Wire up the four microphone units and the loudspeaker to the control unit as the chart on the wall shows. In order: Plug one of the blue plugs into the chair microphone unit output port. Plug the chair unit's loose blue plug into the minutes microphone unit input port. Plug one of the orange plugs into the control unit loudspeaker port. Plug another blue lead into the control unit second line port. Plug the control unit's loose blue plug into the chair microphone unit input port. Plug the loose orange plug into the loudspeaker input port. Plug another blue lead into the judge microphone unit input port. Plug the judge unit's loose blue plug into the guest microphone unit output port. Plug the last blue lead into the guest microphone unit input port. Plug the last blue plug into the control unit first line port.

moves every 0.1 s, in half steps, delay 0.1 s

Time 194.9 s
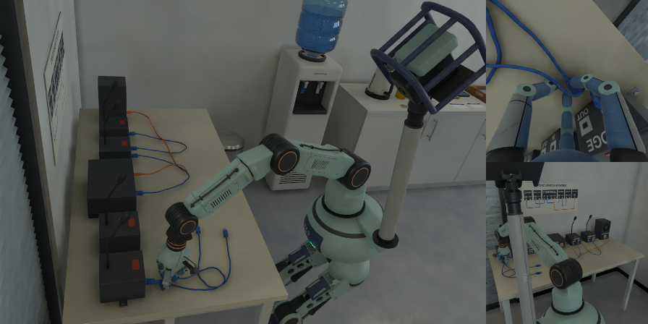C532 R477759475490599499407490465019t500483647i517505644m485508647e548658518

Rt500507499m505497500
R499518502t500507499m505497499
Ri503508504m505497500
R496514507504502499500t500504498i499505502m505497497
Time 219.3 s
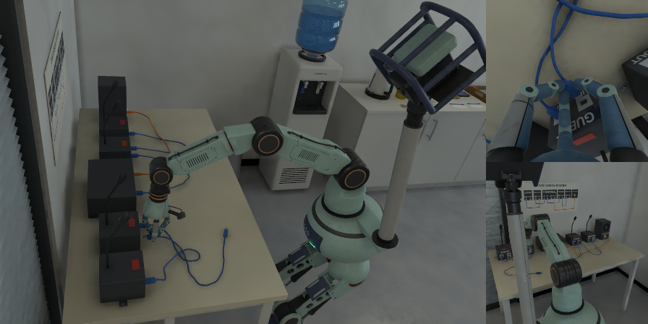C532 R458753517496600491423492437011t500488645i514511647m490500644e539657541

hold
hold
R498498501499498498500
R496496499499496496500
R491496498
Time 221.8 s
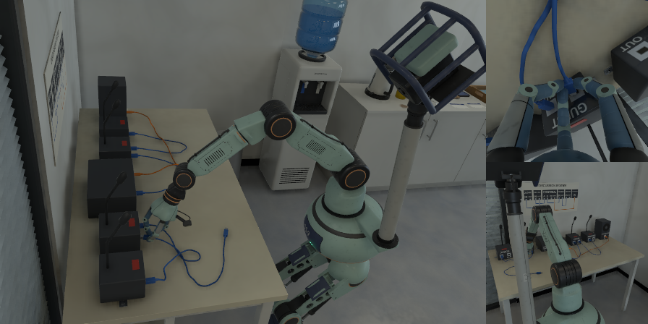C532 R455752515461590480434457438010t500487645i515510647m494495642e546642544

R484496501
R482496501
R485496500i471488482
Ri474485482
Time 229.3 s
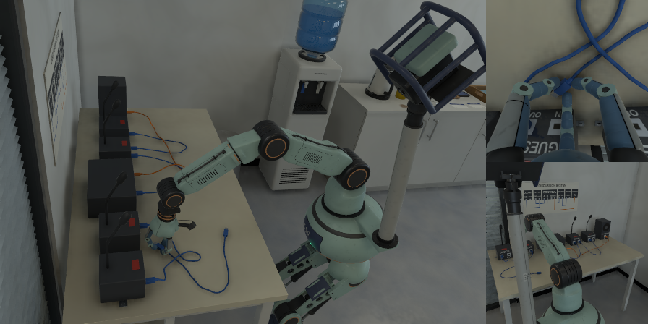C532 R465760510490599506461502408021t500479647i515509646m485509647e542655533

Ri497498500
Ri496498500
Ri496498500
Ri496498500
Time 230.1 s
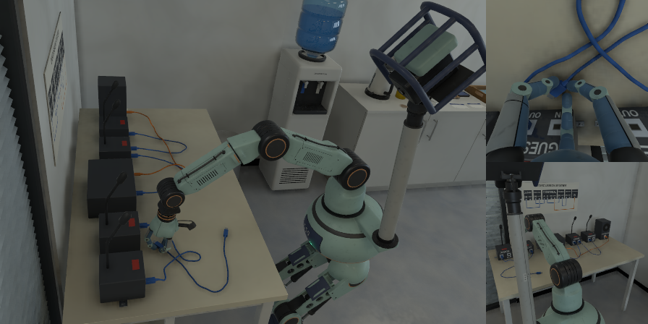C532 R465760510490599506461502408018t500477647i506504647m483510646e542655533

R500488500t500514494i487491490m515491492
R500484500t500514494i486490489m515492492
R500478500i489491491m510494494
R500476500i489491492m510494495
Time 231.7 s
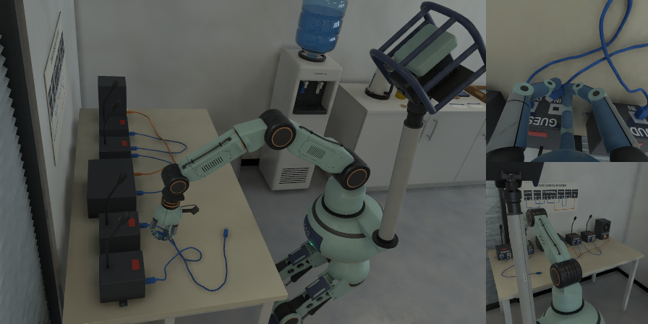C532 R468749513490599503488502401007t500481646i501504644m490506644e546646536

R504512513499450496500
R488514508499448496500
R473510502499448498500
R469508494501452498500
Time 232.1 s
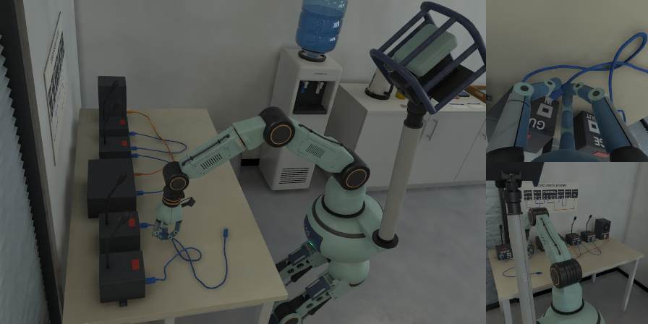C532 R467752515492600499527501404007t500481646i501504644m490506644e546646538

R471506494501460498500
R480504495500476500500
R489502499
R496500501500498500500
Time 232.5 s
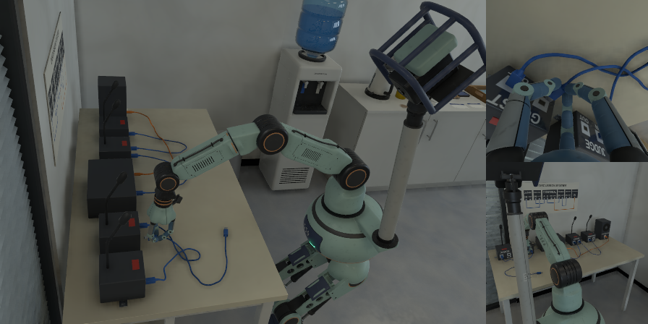C532 R462753514494600498549501413007t500481646i501504644m490506644e542653538

R500500500
hold
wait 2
R494498502502498501500
R488498503
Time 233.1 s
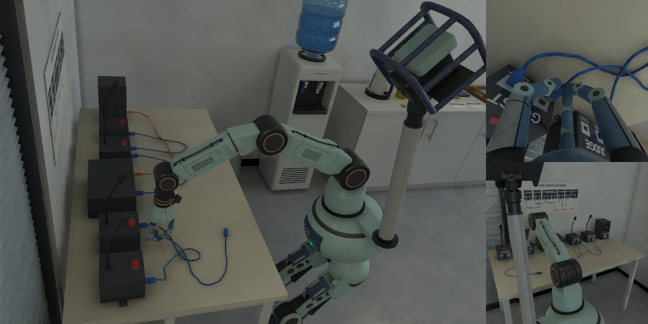C532 R462753514494600498550501413007t500481646i501504644m490506644e542653538

R488500501502498499500
R489500499
R491498496
R493500496
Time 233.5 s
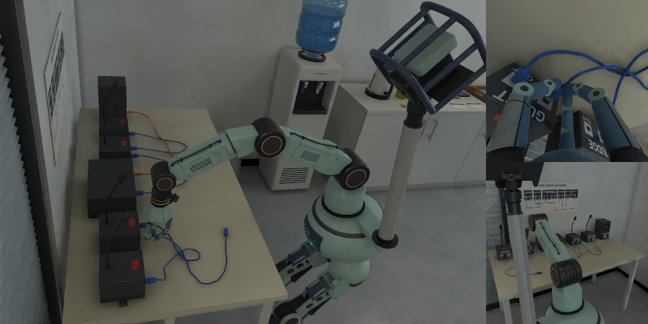C532 R460753515494600499551502414007t500481646i501504644m490506644e540656538

R495502497499500502500
R493500498498500507500
R494498500496500516500
R498500499494500523500
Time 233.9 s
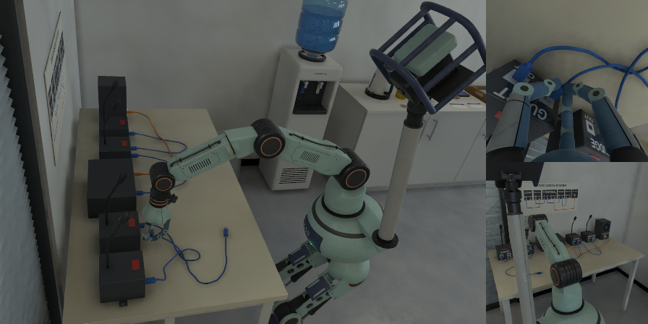C532 R458753514493600499551503414007t500481646i501504644m490506644e540656538

R498498499493500525500
R496498499493500527500
R496498499493500527500
R498498499493500525500
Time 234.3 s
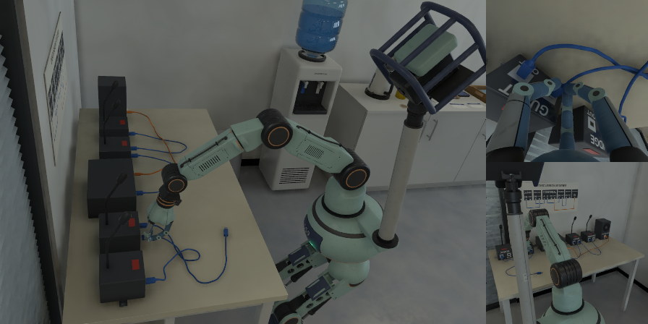C532 R457753514477597495550507414007t500481646i501504644m490506644e545647539

hold
hold
R496498499499500502500
hold
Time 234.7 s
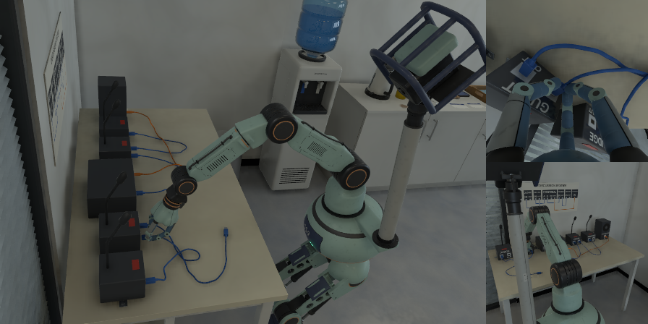C532 R457753514464593491549511413007t500481646i501504644m490506643e547643540

hold
hold
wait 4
Rt500522488i479485481m517487486
R493500498t500527484i474482475m521484481
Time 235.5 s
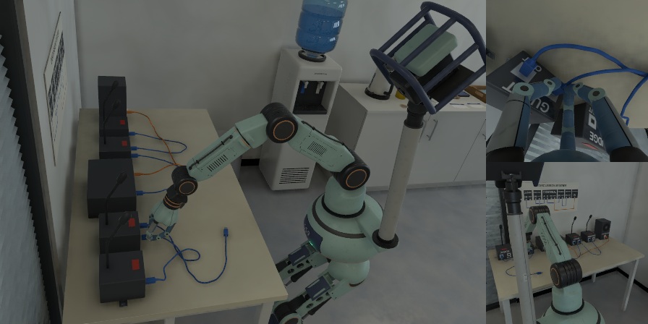C532 R457752514464593491548510413005t500481646i501504644m494507642e547642540

R488500495i474482474m522484481
R484500494t500527484
R481498493i473482474
R477498492
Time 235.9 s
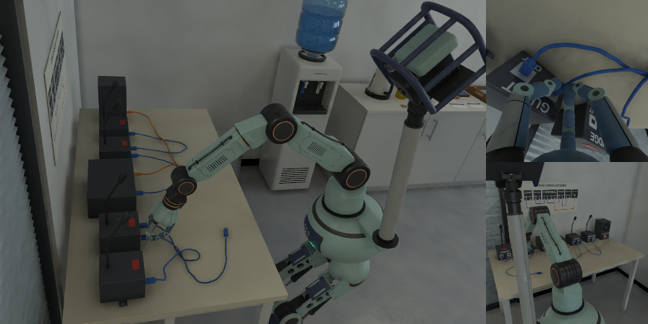C532 R457753514464593491548510413004t500482646i501503644m495508642e547643539

R477500492
R475498493
R475498493
hold
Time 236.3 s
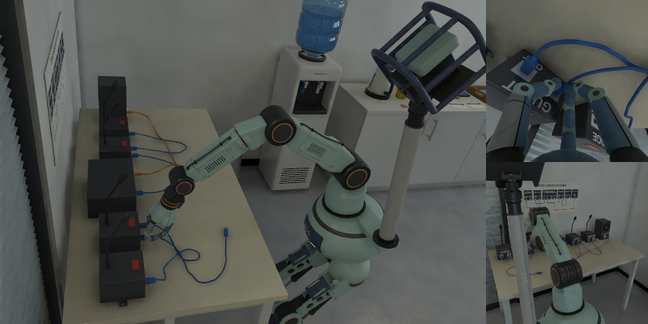C532 R455753513465593491548510413005t500482646i502503644m496508642e546645539

hold
R488500495501498502500t500524486i475484476m519485484
R496500499t500512494i491493491m506493495
R500500500t500498499i512505500m489503503
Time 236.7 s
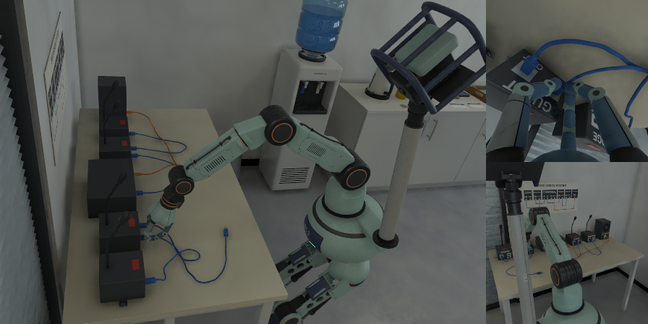C532 R455752513465593491548510413006t500482646i503503644m496509642e546645539

R500500500t500493501i520509503m483506505
R502500499500500500500t500492501i524510504m481507505
R504500501t500493501i521509503m487503503
R505498503t500498500i507503501m495500501
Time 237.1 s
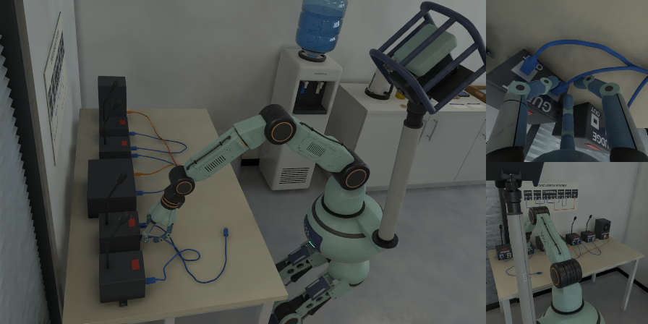C532 R456752513465593491548510413033t500475646i521512646m480514646e546644539

R507496502i499500500
R511486503t500501500
R514476504i497499500
R518468505
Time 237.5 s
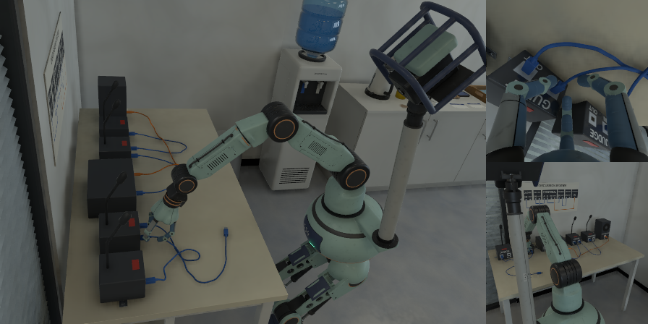C532 R458750514464593491548510413037t500474646i523514647m477513647e548641540

R525466507500502500500
R541474511499514498500
R552488514501528496500
R558494512500540494500
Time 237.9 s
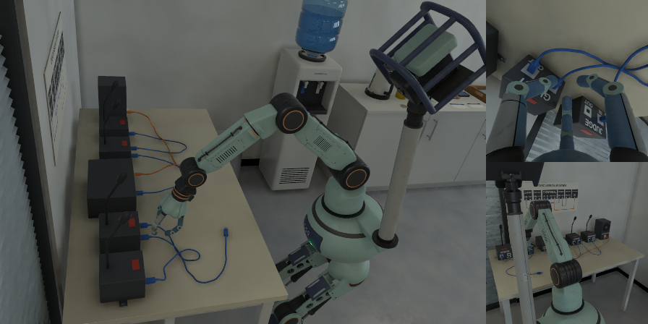C532 R465744516464593494541510409036t500474646i523513647m477513647e553634541

R558494512500550494500
R558496514500554492500
R558496514500554492500
R558496514498556492500
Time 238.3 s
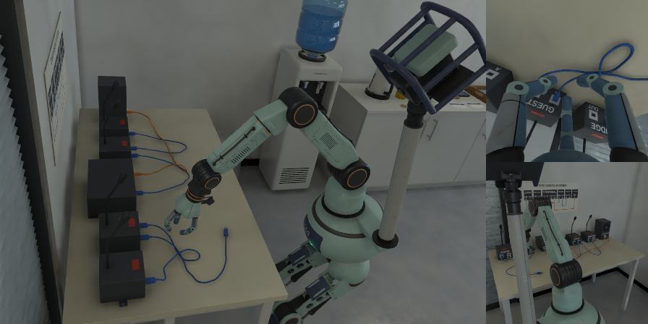C532 R478743519469595506506508400036t500474646i523513647m477513647e559627540

R556498515496556493500
R556500515496556493500
R554500515496554493500
R555500517496554493500
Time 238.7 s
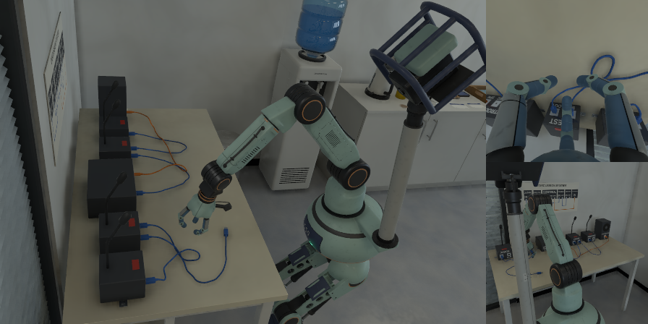C532 R491743523478596514464505407036t500474646i523513647m477513647e564623540

R557502517494556493500
R554504515494554495500
R553508518494554495500
R551516518493554496500
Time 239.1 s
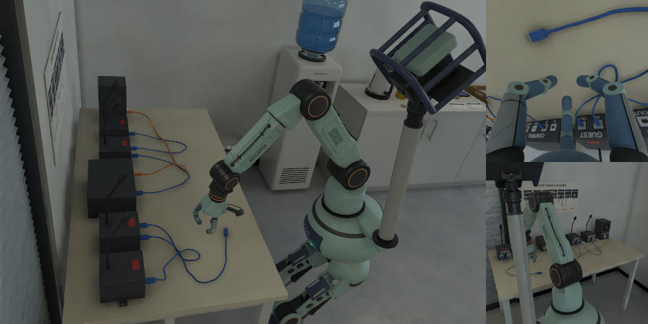C532 R504743526488598517430504429036t500474646i523513647m477513647e567620541

R552520520493556498500
R549526519493554498500
R547532518491552498500
R539534514494540500500
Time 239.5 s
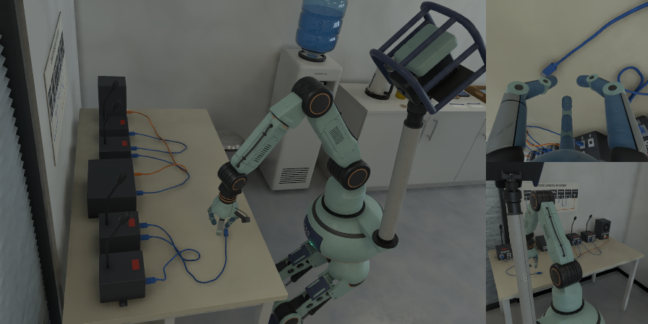C532 R515748530496599515407502464036t500474646i523513647m477513647e569618542

R532532511498524499500
R519522507498512499500
R507510502
R502502499
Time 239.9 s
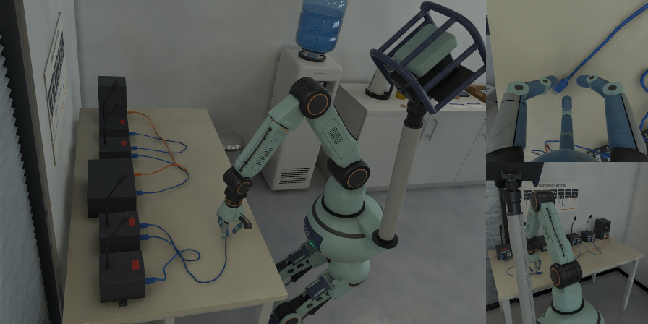C532 R521754533499599513402501481036t500474646i523513647m477513647e568619543

hold
hold
R494508516500494500500t500501500
R491516528499490498500t500504499i494497498m506497498
R493522525498492499500t500503500i497498500m503499500
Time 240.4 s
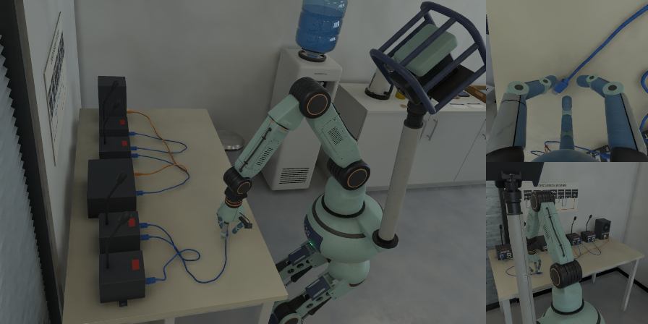C532 R521754533499599513402501480036t500474646i523513647m477513647e567619543

R495524512498496499500t500504499i494496498m506497498
R499518504t500503501i498499501m502499501
R500508500t500504501i497498501m503498501
R500504500t500503501i498499501
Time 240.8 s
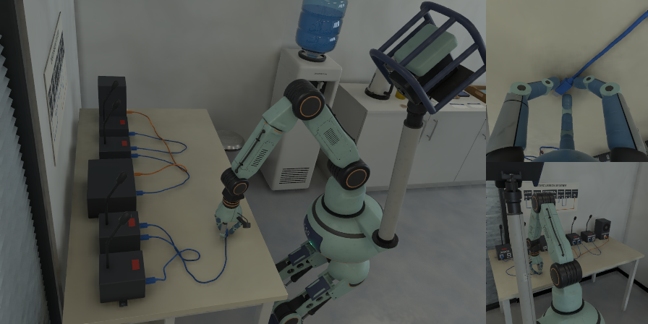C532 R520759537500599511403502475025t500479646i517510646m482510645e564622544

R500504500t500505500i496498500m504498500
Rt500506500i496497500m505497500
R501504502t500501500m505497500
Rt500500499i496497500m500500499
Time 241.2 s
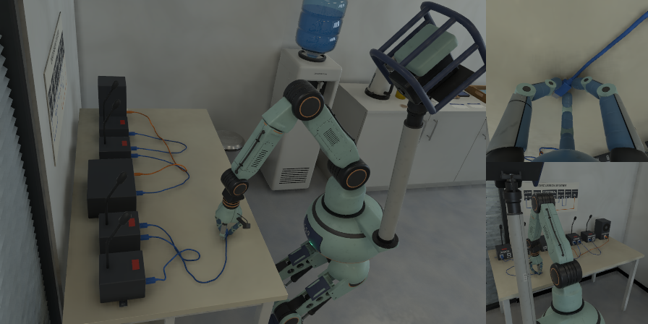C532 R520760537499599511403502475020t500482647i515509646m484509647e563622544

Ri495497500m499500499
hold
Rt500508497i494497497m508494497
Rt500514494i489493492m516490492
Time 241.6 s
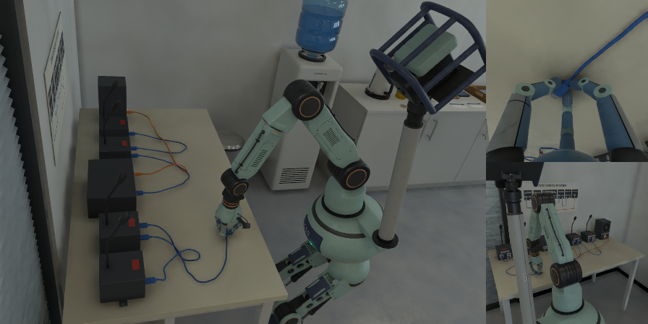C532 R520760537499599511403502475018t500481647i511507647m485509647e563622544

R500502500t500518492i484490488m521487488
R500496500
R500494500t500514494i490491493m511490493
R500488500t500512495i493493495m507491495
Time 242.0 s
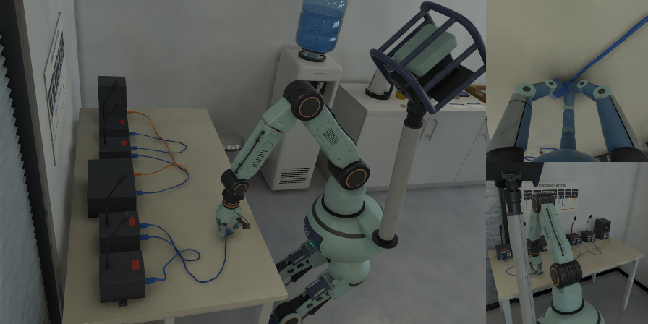C532 R520760537499599511403502475009t500483647i507507644m494508644e563622544

R500482500
R500478500i492493495
R502476499t500513494
R502480499
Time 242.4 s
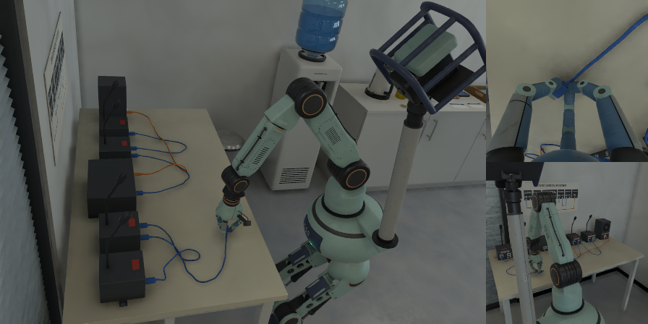C532 R520756537499599511403502475009t500482647i507507644m494508644e566620545

R500486500
R500492500
hold
hold
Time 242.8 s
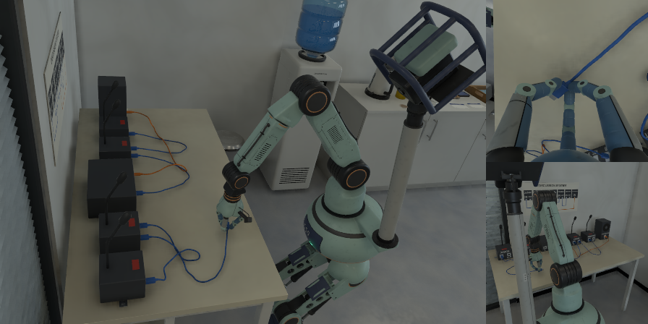C532 R520753537499599511403502475009t500482647i507507644m494508644e568618545

hold
R479490506500492500500
R458482514500480500500
R445482520501466498500
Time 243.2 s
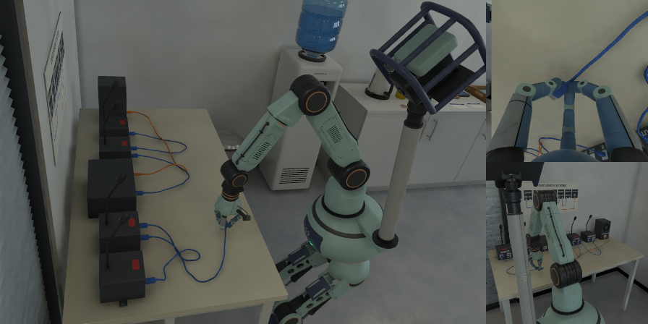C532 R518752538499599511404502473009t500482647i507507644m494508644e568618546

R434486525501452498500
R433492526501446498500t500514494i491492494m508490494
R431494528501444498500t500515493i489491493m510489493
R432498530502446499500t500517492i487490491m512488491
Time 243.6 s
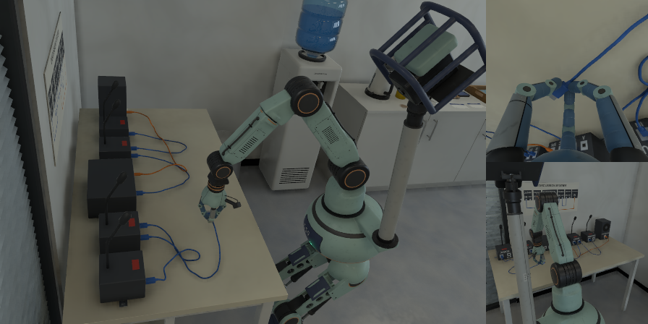C532 R503749544497599511421505438009t500482647i507507644m494508644e563621548

R432500530502446499500
R430502531504444499500i487490490m513488490
R430502531504444499500
R432502530502446499500
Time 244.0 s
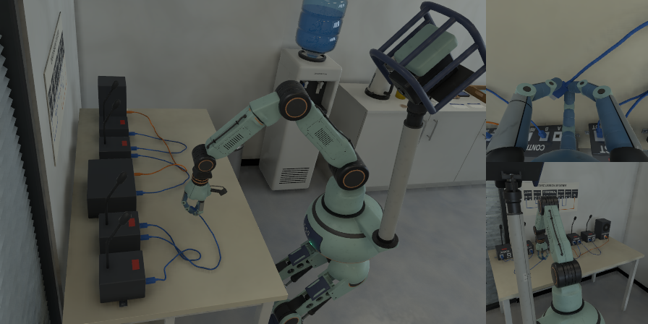C532 R487749551494599511453507412009t500482647i507507644m494508644e557627551

R429504529502444501500
R429504527504444501500
R428504525504446501500
R428506523502444501500
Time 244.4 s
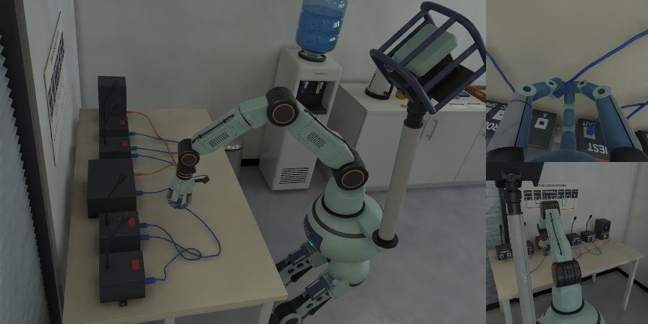C532 R472750557491599510494509401009t500482647i507506644m494508644e549635554

R428506519502446501500
R429506514502448501500
R432508509502452501500
R440508503502466501500
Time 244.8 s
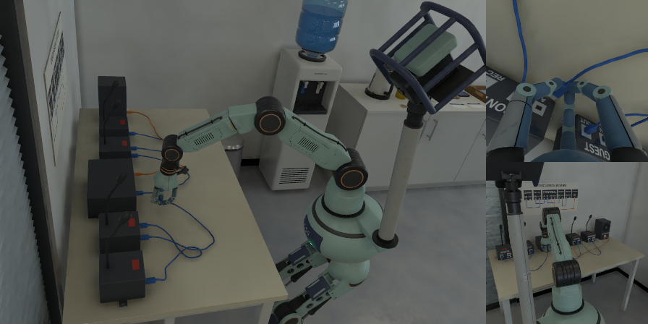C532 R456751561488599507534511407009t500482647i507506644m494508644e542646557

R455506496501484502500
R472502496
R487502498501498502500t500513494i492493494m507491494
hold
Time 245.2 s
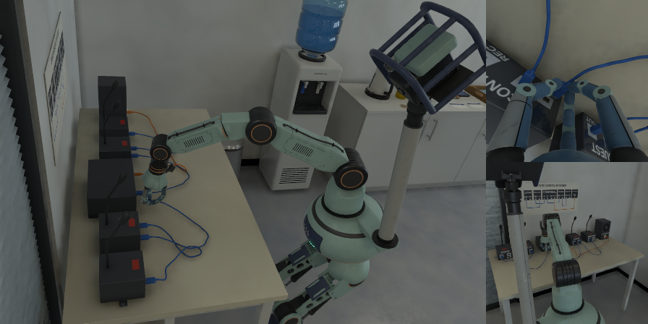C532 R447752561487599506545511411009t500482647i507507644m494508644e536657558

hold
hold
R495498504499500502500
R487500506
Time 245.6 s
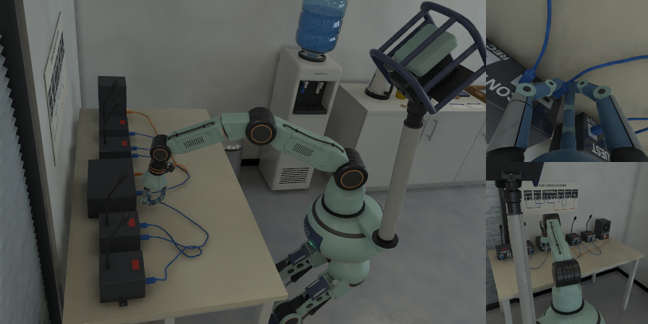C532 R447752561486599506545512412009t500482647i507507644m494508644e536657558

R486500502
R489500497
R491500496
R493500498
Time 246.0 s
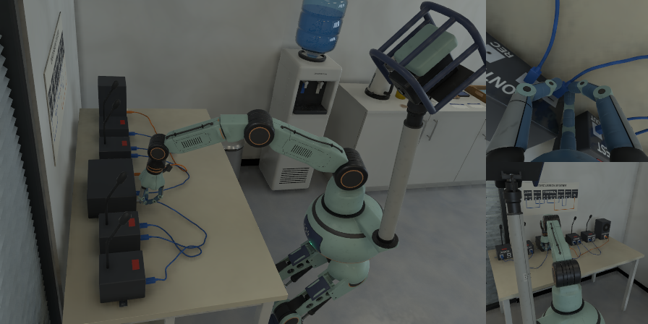C532 R444752561485599506545512411009t500482647i507507644m494508644e535659558

R493500498501500502500
R493500498500500506500
R493500498497500511500t500514494i491492494m508490494
R496500499495500518500t500515493i489491493m510489493
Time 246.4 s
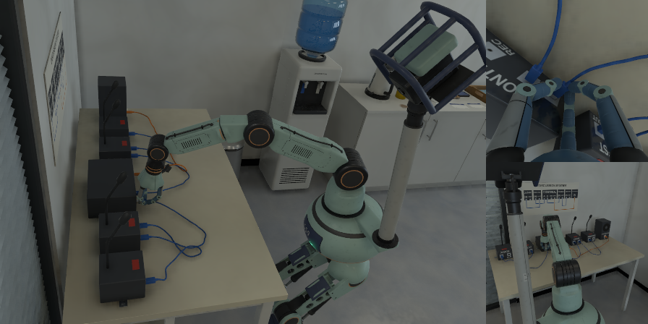C532 R443752561482598505545513411010t500482647i508507644m494509644e535660558

R496498499494500521500t500517492i487490491m512488491
R498498499494500521500i486489490
R496498499494500521500
R496498499494500521500i486490491
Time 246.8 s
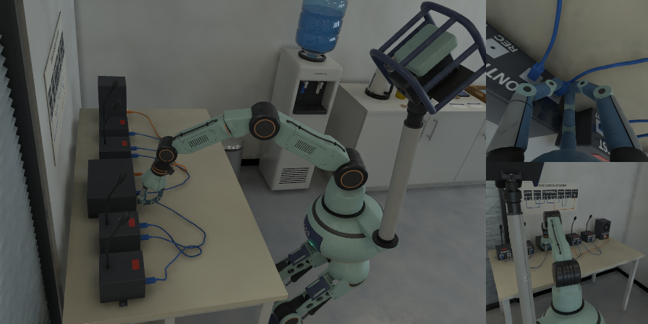C532 R442753560470595502543515411009t500483647i508507644m495509644e538652559

hold
R493496498500500506500
R493498498
hold
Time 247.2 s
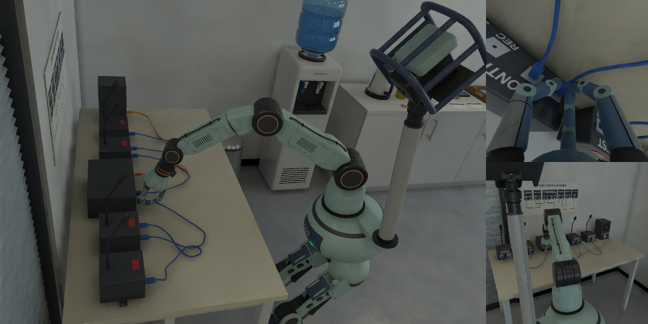C532 R442753560462592500541517410009t500483647i508507644m495509644e540648559

Rt500520489i483488487m515486487
R493496498t500529482i474483477m524481477
R491494498i473482476m525480476
R487494498t500529481
R484494496t500529482m524480476
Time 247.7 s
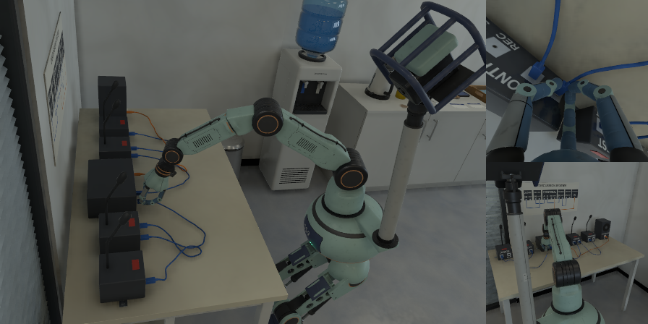C532 R442752560462593500541517410008t500483647i508507644m496509644e540648559

R480494495
R477494492
R472494491499498504500
R471494492
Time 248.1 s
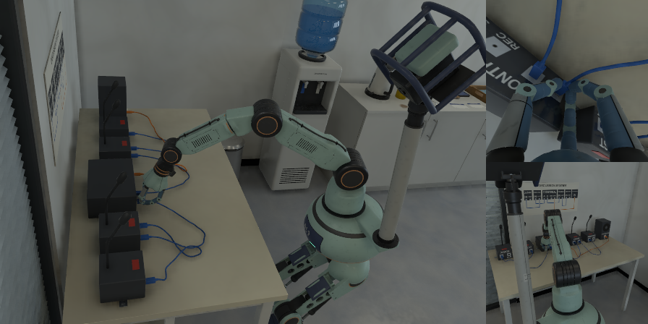C532 R441752560463593500541516410009t500483647i509507644m497509643e539650559

hold
hold
hold
R489496497499500502500m522480477
R498498499498500501500t500520488i480487485m514485486
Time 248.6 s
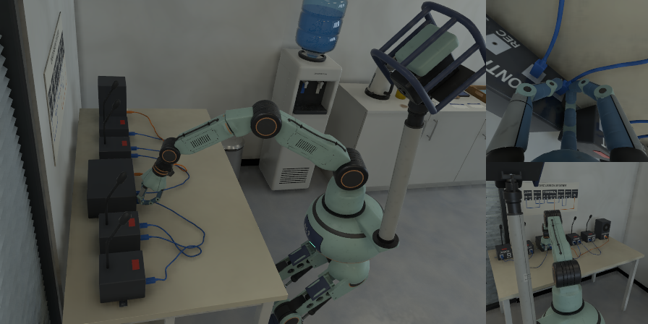C532 R441752560463593499541516410009t500483647i509507644m498509643e539651559

R500498500t500504496i498497497m496495498
R500498500t500492500i512505503m482504503
R501498502t500491500i516507503m481507503
R502498501t500491501i517507504m480507504
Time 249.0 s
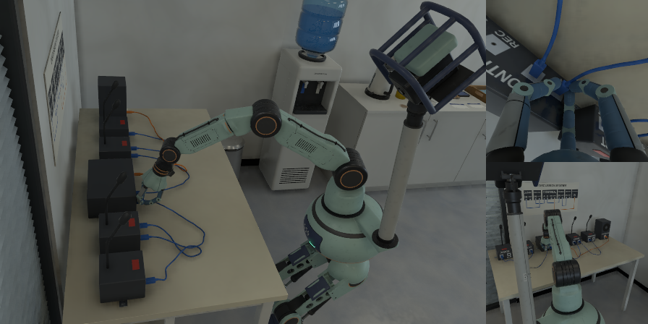C532 R441752560463593499541515410018t500479646i512509644m489510644e539650559

R504498501t500496500i509504501m485504502
R504494501i502501500m487502502
R509484502t500501500m488501502
R514474504m489500502
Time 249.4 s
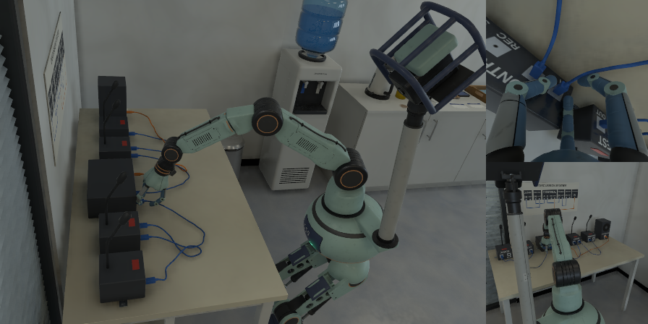C532 R442751561463593499542515410038t500473646i524514647m478515646e540648560

R518466505
R525464507i499500500m500499500
R539466512m506499499
R553468516m507499499
